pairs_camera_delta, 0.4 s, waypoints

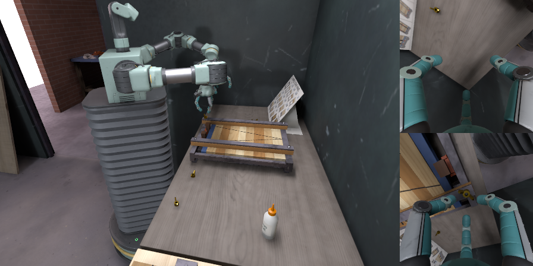R 38 -139 1297, 4 88 48, -41 -42 81, 46, tips 0 -31 146, 27 16 147, -27 16 146. L 139 -300 1477, 28 82 50, -62 55 -56, 100, tips 0 58 147, 51 -29 146, -50 -29 147. Base. Camera 663, -3 -88 -48

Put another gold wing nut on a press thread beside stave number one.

R: position x=-14 y=+13 z=-56 rotation rx=-0.8 ry=-17.2 rz=-9.2 grip=-8 thumb thumb_x=+0 thumb_y=+5 thumb_z=+0 index index_x=-4 index_y=-2 index_z=+0 middle middle_x=+4 middle_y=-2 middle_z=+0 | L: position x=+1 y=-1 z=+0 grip=+1 thumb thumb_x=+0 thumb_y=+0 thumb_z=+0 index index_x=+0 index_y=+0 index_z=+0 middle middle_x=-1 middle_y=+0 middle_z=+0 | base forward=+0 left=+0 turn_left=+0.0
